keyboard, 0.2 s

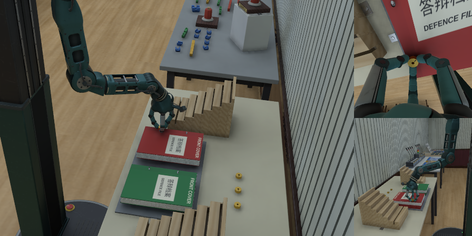R -3 1081 1489, 0 100 1, -82 0 -58, 20, tips 0 -19 152, 16 9 152, -15 9 152. Base. Camera 1900, 3 57 82, 100 -6 0

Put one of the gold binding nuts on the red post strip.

> r3 q12 z2 thumb 0 -2 0 index 2 1 0 middle -1 1 -1
